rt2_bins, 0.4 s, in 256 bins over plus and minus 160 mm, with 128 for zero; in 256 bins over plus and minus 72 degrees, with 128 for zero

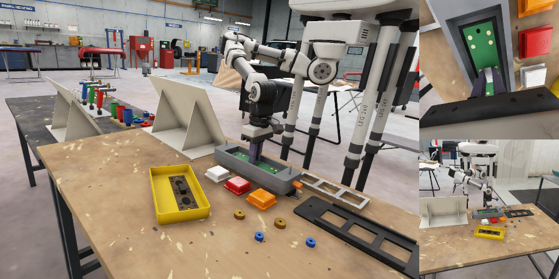R 601 8 61, 0 0 -100, 100 2 0, 15. Base. Camera 1222 463 407, -63 -69 -36, -75 65 6

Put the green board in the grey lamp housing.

0 128 128 123 128 128 128 234 128 128 128
